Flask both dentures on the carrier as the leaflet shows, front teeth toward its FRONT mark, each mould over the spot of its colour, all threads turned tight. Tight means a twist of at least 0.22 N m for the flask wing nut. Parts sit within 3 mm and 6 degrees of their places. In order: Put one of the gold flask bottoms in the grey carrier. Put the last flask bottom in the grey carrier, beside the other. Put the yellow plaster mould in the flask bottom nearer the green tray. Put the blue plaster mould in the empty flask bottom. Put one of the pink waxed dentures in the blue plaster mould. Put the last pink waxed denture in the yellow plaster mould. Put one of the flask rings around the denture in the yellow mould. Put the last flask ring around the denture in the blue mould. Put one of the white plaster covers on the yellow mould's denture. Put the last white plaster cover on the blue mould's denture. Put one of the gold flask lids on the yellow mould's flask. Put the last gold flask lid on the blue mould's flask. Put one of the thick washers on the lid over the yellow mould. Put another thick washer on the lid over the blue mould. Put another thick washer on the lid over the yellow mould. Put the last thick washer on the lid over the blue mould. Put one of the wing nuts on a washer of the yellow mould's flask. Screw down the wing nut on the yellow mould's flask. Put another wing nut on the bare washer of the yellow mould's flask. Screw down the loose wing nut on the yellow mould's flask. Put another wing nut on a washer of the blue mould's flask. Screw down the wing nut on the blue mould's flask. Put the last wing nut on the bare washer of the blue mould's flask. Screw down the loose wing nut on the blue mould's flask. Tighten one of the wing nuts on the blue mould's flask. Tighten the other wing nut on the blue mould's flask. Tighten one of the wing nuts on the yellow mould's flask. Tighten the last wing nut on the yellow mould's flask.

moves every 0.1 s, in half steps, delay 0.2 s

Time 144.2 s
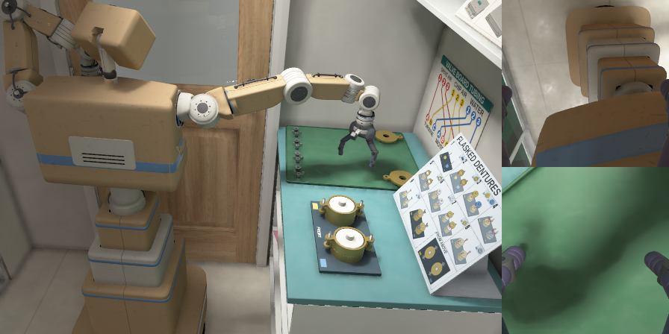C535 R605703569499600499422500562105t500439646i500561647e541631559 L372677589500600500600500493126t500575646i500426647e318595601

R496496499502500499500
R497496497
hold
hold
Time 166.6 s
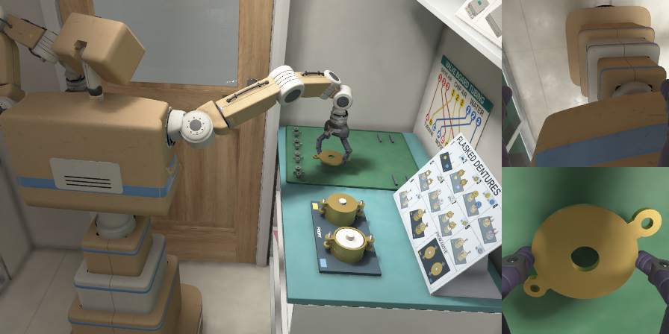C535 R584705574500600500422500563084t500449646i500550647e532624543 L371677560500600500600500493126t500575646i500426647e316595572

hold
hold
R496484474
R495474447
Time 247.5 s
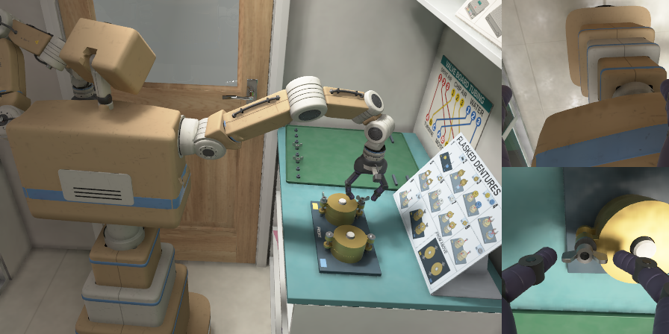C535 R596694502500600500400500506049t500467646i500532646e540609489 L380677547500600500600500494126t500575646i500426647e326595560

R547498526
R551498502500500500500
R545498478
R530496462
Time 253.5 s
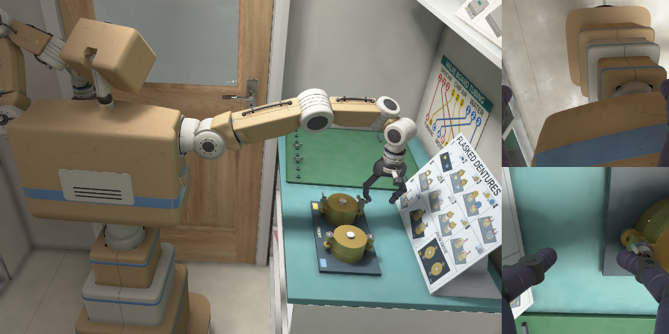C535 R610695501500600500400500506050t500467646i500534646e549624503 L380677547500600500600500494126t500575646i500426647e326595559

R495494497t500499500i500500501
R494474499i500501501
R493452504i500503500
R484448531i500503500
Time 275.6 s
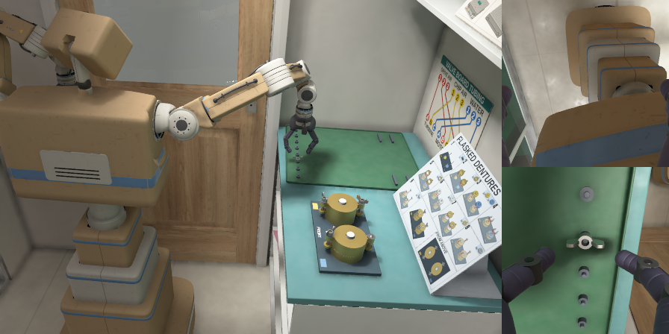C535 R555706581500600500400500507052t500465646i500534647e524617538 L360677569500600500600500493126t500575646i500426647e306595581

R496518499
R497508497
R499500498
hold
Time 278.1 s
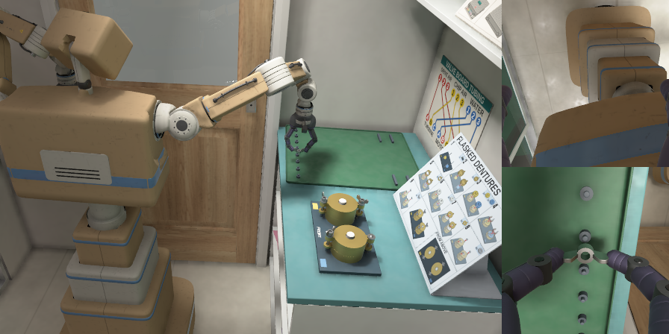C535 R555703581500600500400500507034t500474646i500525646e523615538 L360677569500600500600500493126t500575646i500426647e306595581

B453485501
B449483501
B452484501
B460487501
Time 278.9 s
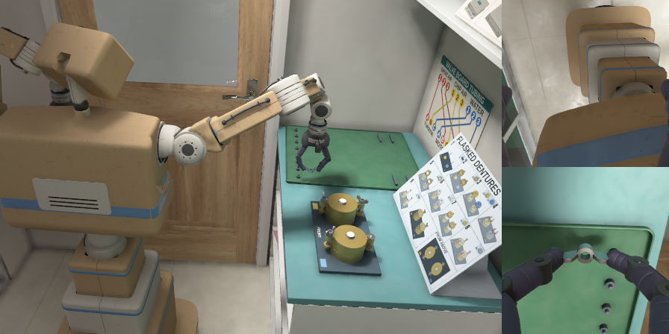C535 R563702550500600500400500506034t500474646i500525646e531615507 L368677537500600500600500494126t500575646i500426647e313596550

hold
hold
hold
hold
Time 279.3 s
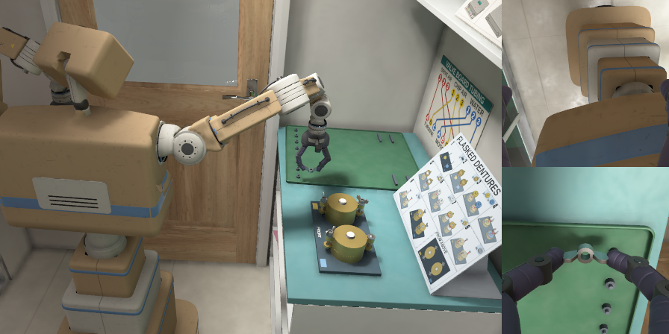C535 R563703551500600500400500506034t500474646i500525646e531615507 L368677538500600500600500494126t500575646i500426647e313595550

hold
R506482477500492500500
R515468450500482500500
R522454427500474500500
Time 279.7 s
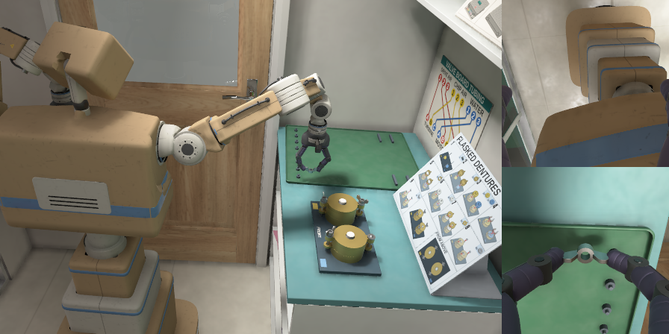C535 R563702549500600500400500504034t500474646i500525646e531615506 L368677538500600500600500494126t500575646i500426647e313595550

R526448412500468500500
R530448406500466500500
R533450401498464500500
R534460399498464500500
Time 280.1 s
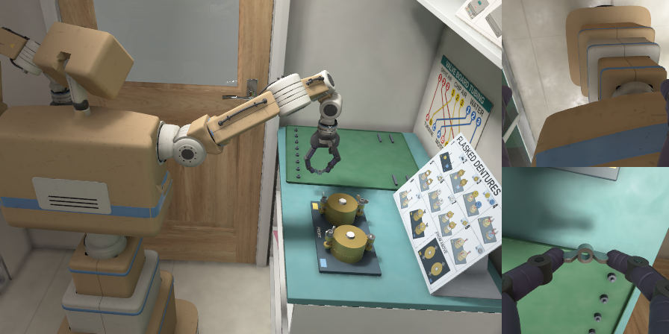C535 R569693535499600501401500486034t500474646i500525646e530611497 L368677538500600500600500494126t500575646i500426647e313595550

R534470395498464500500
R534482395498464500500
R535490393499464498500
R535496393499464498500
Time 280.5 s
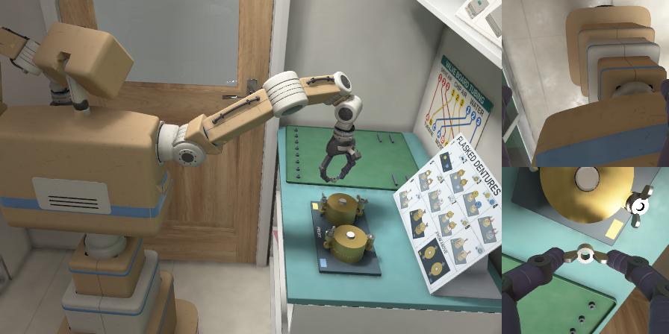C535 R576686514499600501408500461034t500474646i500525646e527606488 L368677538500600500600500494126t500575646i500426647e313595550

R535496391498464500500
R535496391498464500500
R535498391499464498500
R534500395500466498500
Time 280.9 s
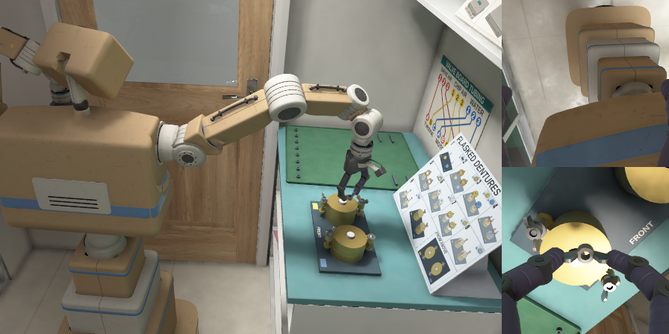C535 R584686492499600500421500439034t500474646i500525646e527606483 L368677538500600500600500494126t500575646i500426647e313595550

R533502403498468500500
R529500419498472500500
R522500437499480498500
R511498466500490498500
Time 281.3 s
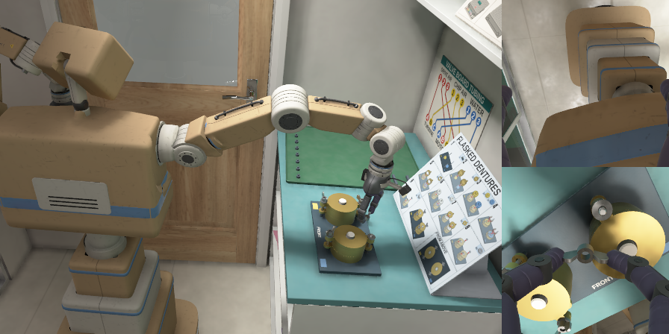C535 R592687471499600500438500421034t500474646i500525646e530612481 L368677538500600500600500494126t500575646i500426647e313595550

R501498486
R497498497
R496498499499500498500
hold
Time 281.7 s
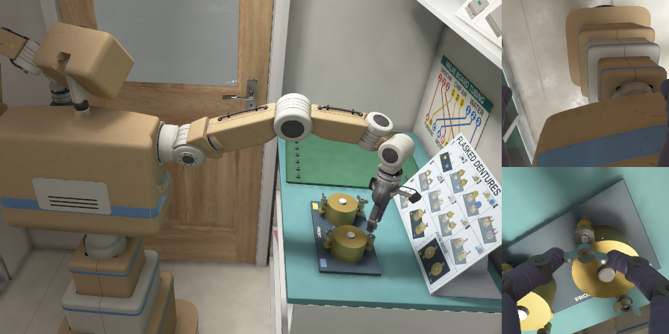C535 R595687465499600501444500417034t500474646i500525646e532616479 L368677538500600500600500494126t500575646i500426647e313596550

hold
R498496500500500500500
hold
R498506500
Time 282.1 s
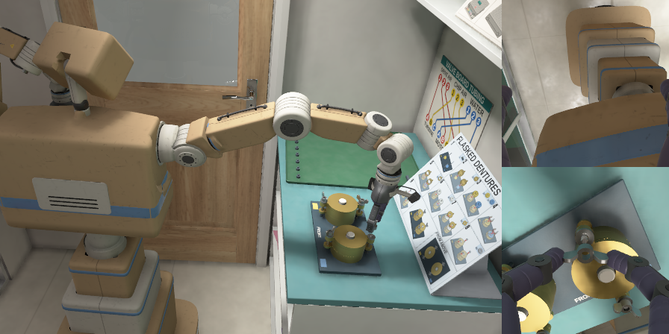C535 R594687465500600500444500417034t500474646i500525646e532616479 L368677538500600500600500494126t500575646i500426647e313595550

R496524499
R496532499
R498528500
R498516500
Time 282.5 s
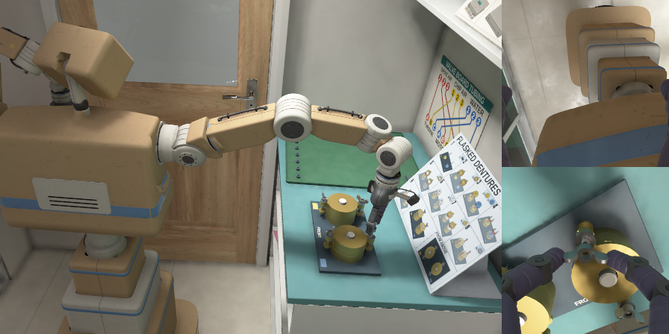C535 R595691465500600500444500417034t500474646i500525646e532617478 L368677538500600500600500494126t500575646i500426647e313595550

hold
R496498499
hold
hold
Rt500507498i500489497
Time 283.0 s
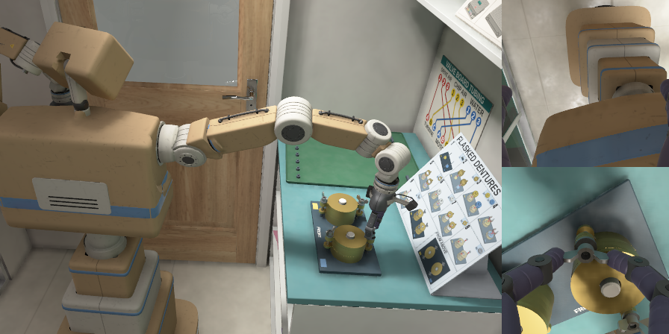C535 R595694465500600500444500417034t500474646i500525646e533618478 L368677538500600500600500494126t500575646i500426647e313595550

Rt500499500i500499500
Rt500498500i500502500
Rt500496500i500504500
Rt500494500i500507500
Rt500494500
Ri500504500
Rt500499500i500501500
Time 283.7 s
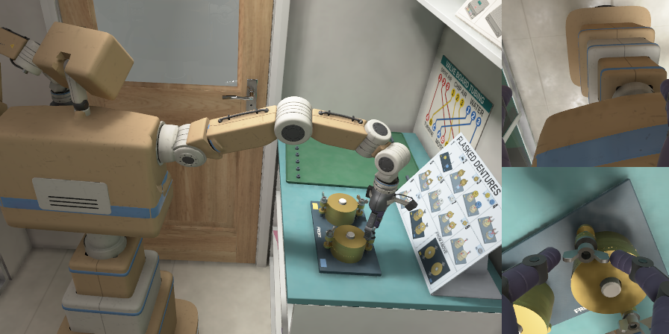C535 R595694465500600500444500417045t500469646i500531647e533618478 L368677538500600500600500494126t500575646i500426647e313595550

R493496513
R484496537
R491494553
R510494552
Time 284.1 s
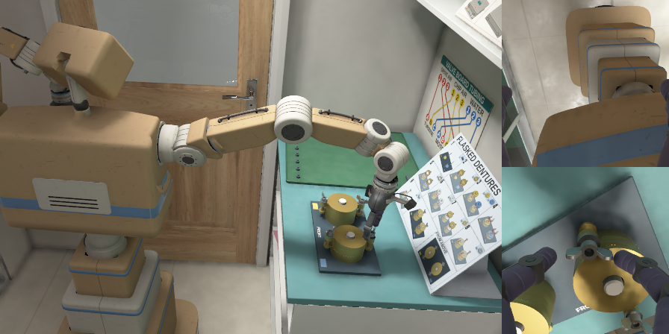C535 R594694467500600500444500417050t500467646i500533647e532617478 L368677538500600500600500494126t500575646i500426647e313595550

R532498537
R545500519
R545500495502500500500
R538498472
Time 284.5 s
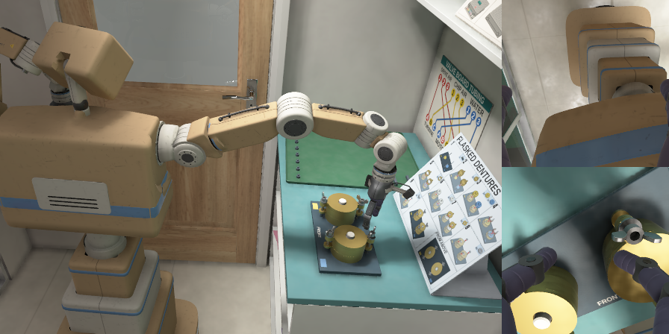C535 R598694477500600500444500417050t500467646i500533647e534618484 L368677538500600500600500494126t500575646i500426647e313595550

R521496458
R502498451e505540479
R480500456e496490484
R463500468i500505501e488452489
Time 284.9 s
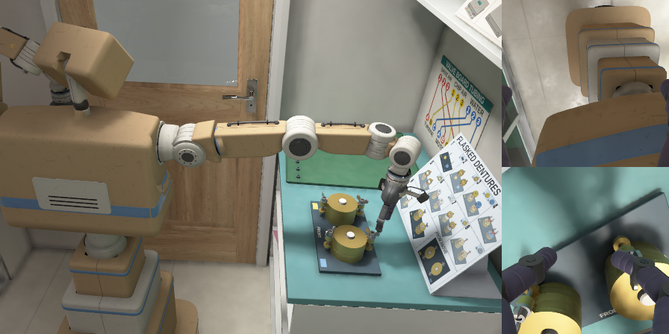C535 R604693472499600500444500417046t500467646i500530646e539635486 L368677538500600500600500494126t500575646i500426647e313595550

R451498490i500506501e482436489
R449496514e479436486
R461496532i500505500e484458496
R481496545
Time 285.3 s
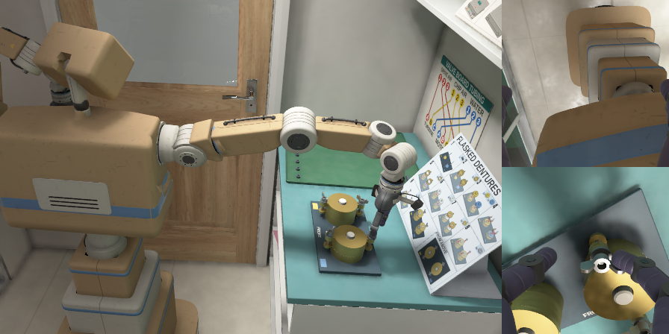C535 R598694467500600501444501417048t500467646i500532647e537627482 L368677538500600500600500494126t500575646i500426647e313596550

R505498545
R529498534i500497500
R542498515i500495500
R546498491i500493499
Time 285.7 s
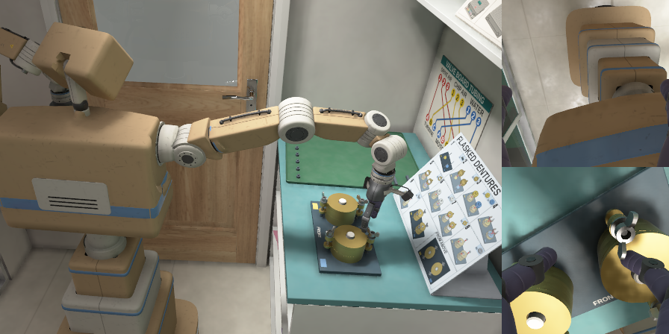C535 R596694476500600500444500417056t500467646i500540647e535621484 L368677538500600500600500494126t500575646i500426647e313596550

R534498469i500491499
R517498455i500491499
R500498451i500495500
R478500455e492466482
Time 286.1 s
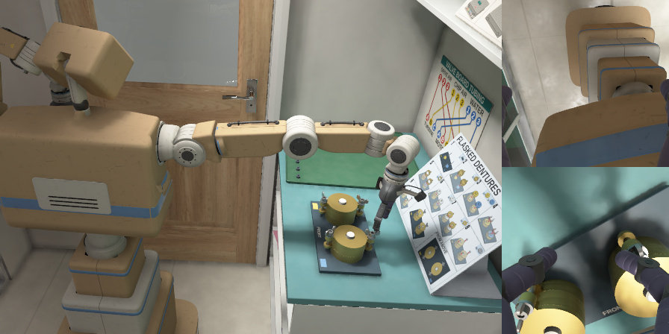C535 R604694474499600500444499417048t500467646i500532646e539636488 L368677538500600500600500494126t500575646i500426647e313596550

R462498472i500504501e486432488
R450496496i500506501e480426489
R452496517i500507501e480440489
R462496536i500507501e485460494
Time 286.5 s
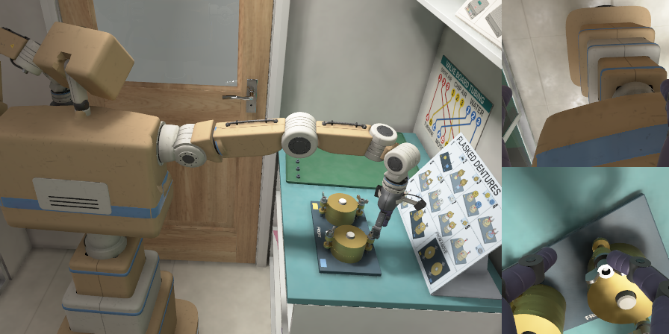C535 R600694467500600501444501417044t500467646i500527646e538631483 L368677538500600500600500494126t500575646i500426647e313595550

R485496544
R512498544
R532500531
R544500513i500496500
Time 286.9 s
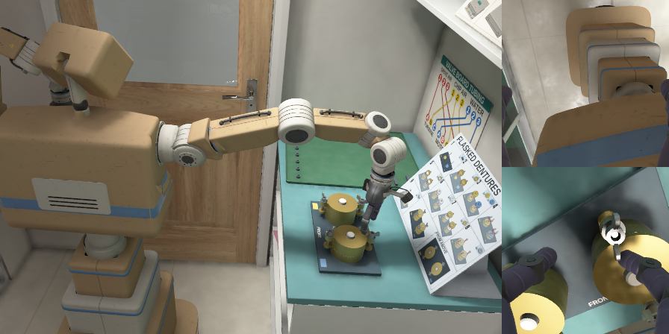C535 R595694475500600500444500417055t500467646i500538647e536622484 L368677538500600500600500494126t500575646i500426647e313595550

R543498486i500494499
R534498463i500492499
R516496454
R494498451i500496500e496494474
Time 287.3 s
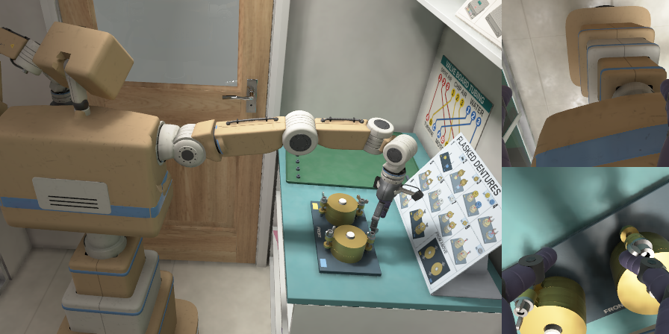C535 R603694476499600500444499417053t500467646i500537647e539633489 L368677538500600500600500494126t500575646i500426647e313595550

R475500459i500501501e488446483
R457498475i500504501e483428485
R451496500i500506501e480432489
R453496521i500506501e480444489
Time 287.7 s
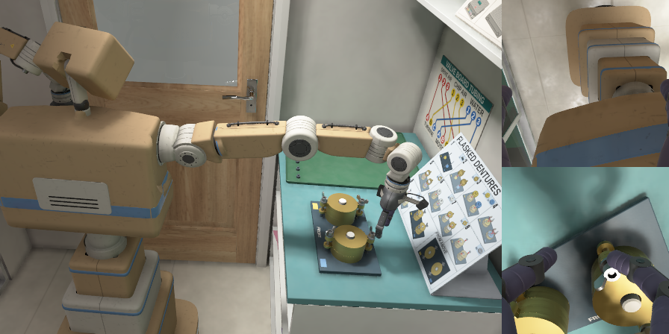C535 R601695467500600501444500417044t500467646i500527646e539633484 L368677538500600500600500494126t500575646i500426647e313595550

R468496537i500506501e488466499
R490496547i500504500
R514498543
R534500529i500498499
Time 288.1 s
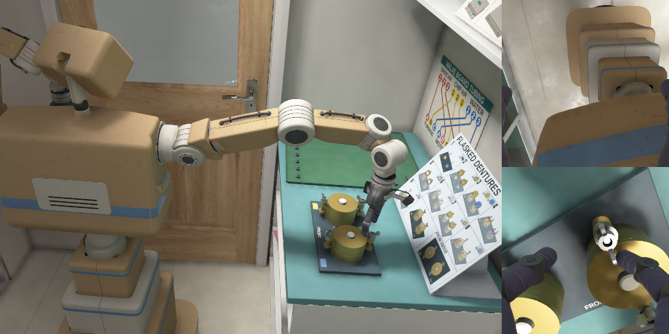C535 R594694472500600500444500417052t500467646i500536647e535621481 L368677538500600500600500494126t500575646i500426647e313595550

R544500507i500495499
R544498482i500493499
R530496462i500492499
R510496451i500492500
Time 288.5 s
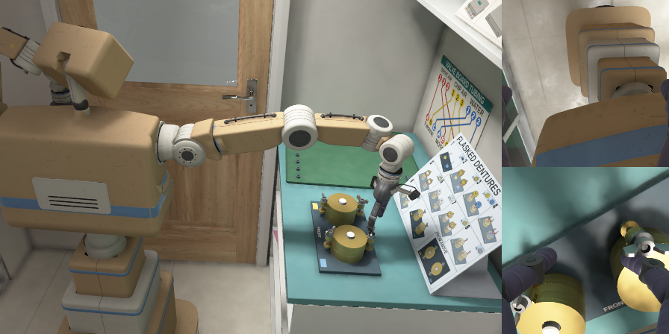C535 R601695477499600500444499417055t500467646i500539647e538629489 L368677538500600500600500494126t500575646i500426647e313595550

R491500452e496492476
R471500460e491458487
R456498479i500504501e487444493
R450498504i500506501e485444492
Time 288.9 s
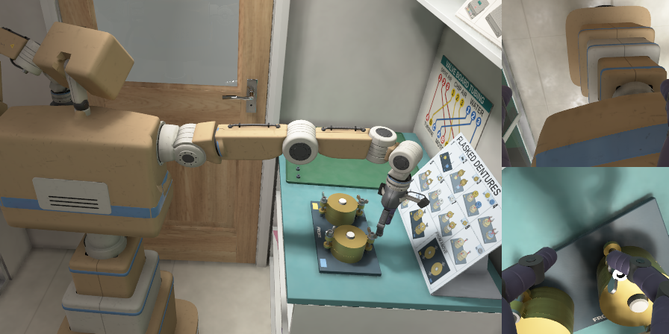C535 R603695468499600501444500417043t500467646i500526646e539637485 L368677538500600500600500494126t500575646i500426647e313595550

R456496526i500507501e487454495
R471496542i500507501
R495496546
R518498542
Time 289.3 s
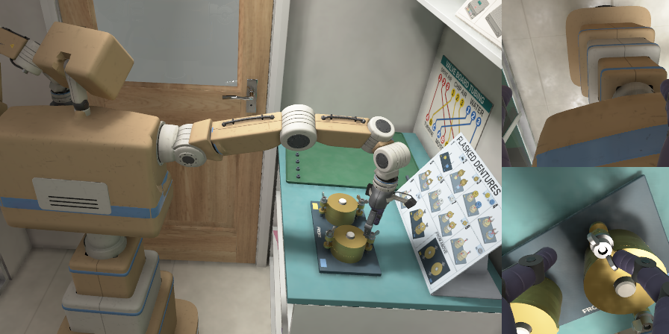C535 R595695470500600500444501417050t500467646i500534647e536625482 L368677538500600500600500494126t500575646i500426647e313595550

R535500523i500497500
R545500501i500495499
R536498488i500493499
Ri500492499
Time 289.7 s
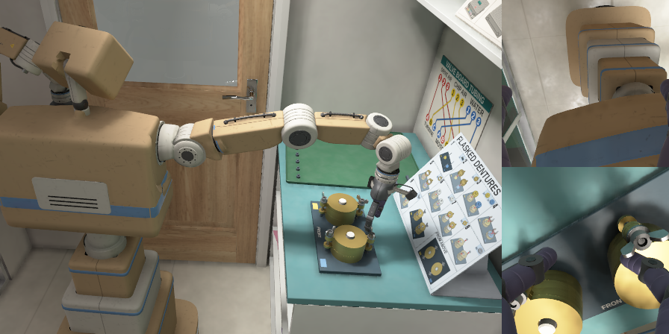C535 R600695477499600500444499417056t500467646i500539647e538628489 L368677538500600500600500494126t500575646i500426647e313595550

Ri500493499
Ri500495500
hold
R499482496t500512500i500489500
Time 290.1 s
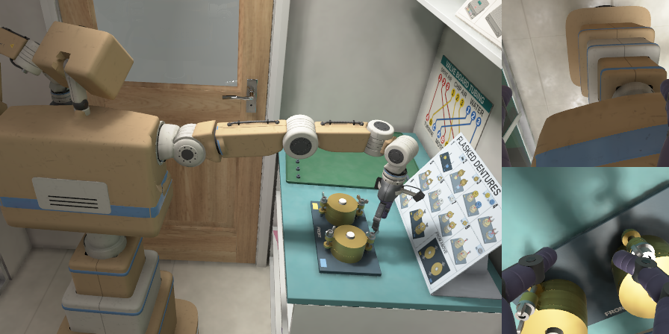C535 R603695476499600500444499417048t500467646i500531646e540636489 L368677538500600500600500494126t500575646i500426647e313595550

R497454495i500488500
R484444483500490500500t500512500i500489500
R463456460500476500500t500502500i500497500e489454487
R453476447500472500500t500506498i500491497e485452478
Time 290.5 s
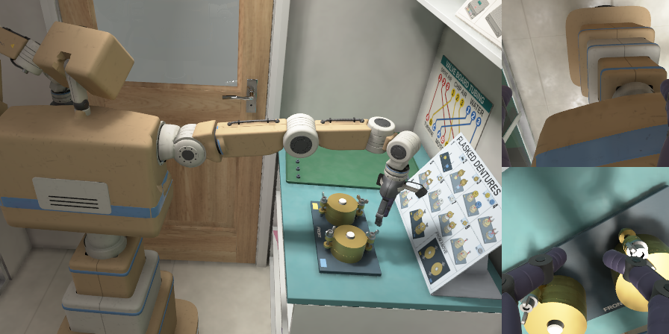C535 R603689475500600500445500417028t500477646i500521646e539635489 L368677538500600500600500494126t500575646i500426647e313595550

R457490450500474500500t500502499i500498499e484460473
R468498465500482502500t500507498i500491497e489476479
Rt500501501i500502502e496490493
R493498496t500502500i500497500
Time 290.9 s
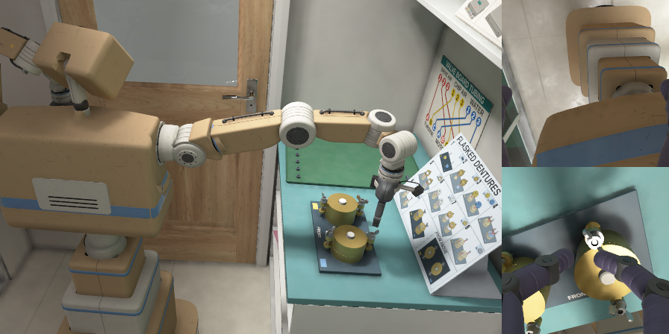C535 R595686466500600501462501408015t500483645i500515645e536623483 L368677538500600500600500494126t500575646i500426647e313596550

Rt500497501i500504502
Rt500499501
hold
R497498497
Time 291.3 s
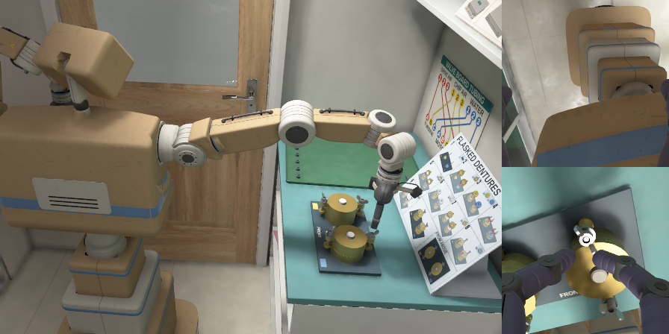C535 R595686465499600500462500407015t500483645i500515646e536623483 L368677538500600500600500494126t500575646i500426647e313595550

R495498497
hold
R497496497
hold
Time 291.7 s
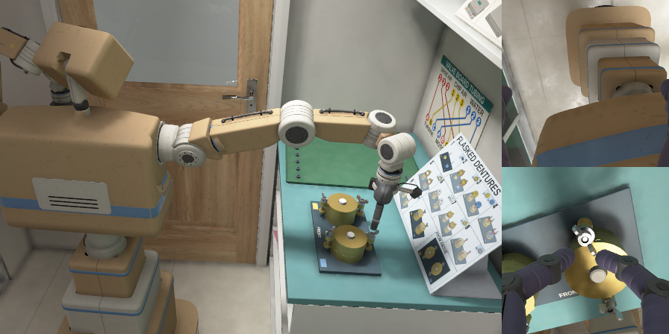C535 R594686465499600500462500407017t500483646i500517646e535623483 L368677538500600500600500494126t500575646i500426647e313595550

hold
R496516499
R496534499500500498500e505518495
R498542500
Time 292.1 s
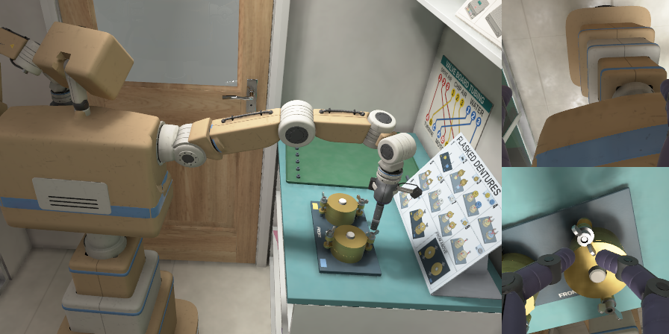C535 R595686465499600500462500407017t500483646i500517646e535623483 L368677538500600500600500494126t500575646i500426647e313595550

R498536500498504500500
R496520499498526500500
R496506499500552500500
R497498497500580500500
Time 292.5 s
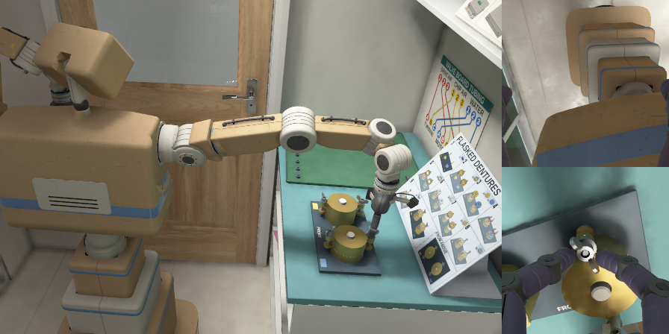C535 R595695465500600500459500409017t500483646i500517646e536626481 L368677538500600500600500494126t500575646i500426647e313595550

R497496497500600500500
R496498499500610500500
R496498499500608500500
R497498497500596500500e507532512
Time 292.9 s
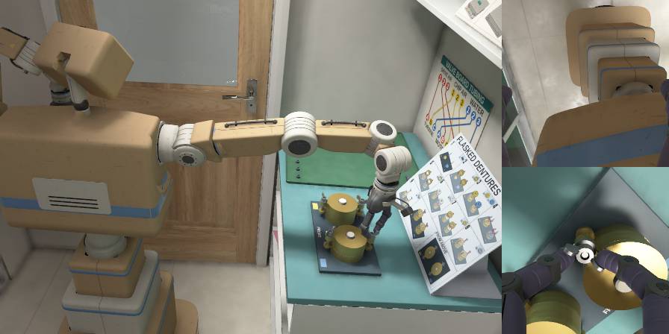C535 R595695465500600500414500449018t500482646i500517647e538631483 L368677538500600500600500494126t500575646i500426647e313595550

R497498497500582500500
R497498497500568500500i500499500
R497498497500552500500
R497496497500532500500
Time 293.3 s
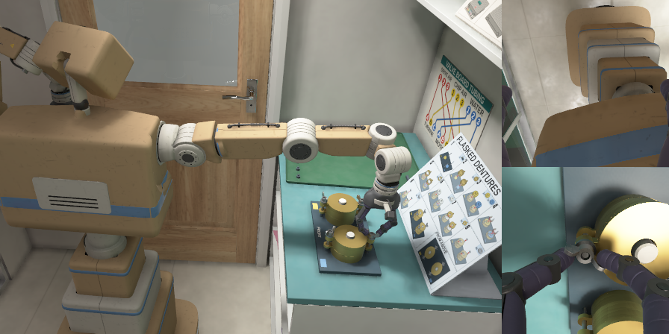C535 R595695465500600500401500517019t500482646i500518647e540637485 L368677538500600500600500494126t500575646i500426647e313595550

hold
Ri500498500
R494498499
hold
